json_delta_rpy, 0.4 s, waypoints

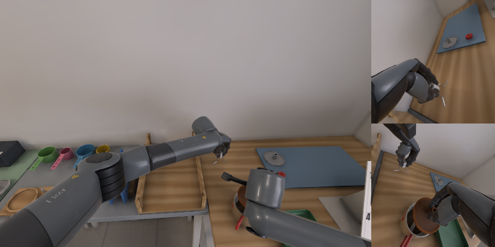R 487 -182 124, 4 -1 -100, 87 -49 4, 8, tips 17 33 123, 24 57 124, 6 59 125, -13 42 57. L 696 -93 87, 3 -2 -100, -74 68 -3, 9, tips 17 -32 123, 24 -57 124, 6 -58 125, -14 -43 57. Base. Camera 137 9 649, 81 8 -59, 10 -99 0

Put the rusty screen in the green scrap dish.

{"right": {"position": {"x": -1.7, "y": -4.5, "z": 4.7}, "rotation": {"roll": -0.1, "pitch": 0.1, "yaw": -1.0}, "grip": 0.00, "thumb": {"thumb_x": 1.1, "thumb_y": 15.4, "thumb_z": -4.9}, "index": {"index_x": -0.4, "index_y": -5.4, "index_z": -1.8}, "middle": {"middle_x": 0.0, "middle_y": -8.5, "middle_z": -3.8}, "ring": {"ring_x": 0.1, "ring_y": 0.5, "ring_z": -0.5}}, "left": {"position": {"x": -0.4, "y": -0.5, "z": 0.6}, "grip": 0.00, "thumb": {"thumb_x": 1.3, "thumb_y": -13.9, "thumb_z": -4.1}, "index": {"index_x": 0.0, "index_y": 6.1, "index_z": -2.1}, "middle": {"middle_x": 0.0, "middle_y": 6.6, "middle_z": -3.1}, "ring": {"ring_x": 0.2, "ring_y": 0.3, "ring_z": -0.2}}}
